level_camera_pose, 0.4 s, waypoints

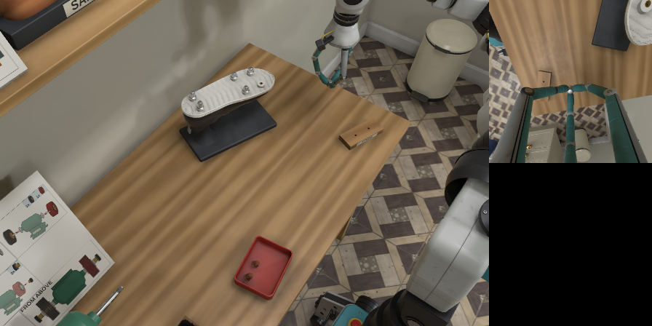R 260 900 924, 1 100 0, -22 0 98, 9, tips 0 -11 199, 10 6 199, -9 5 199. Base. Camera 1071, 2 81 58, 100 -3 0
R565725481501600500478500598009t500500500i500500500m500500500 B500500500

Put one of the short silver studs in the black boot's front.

R530712481500600500463500593000t500506498i492495497m508496497
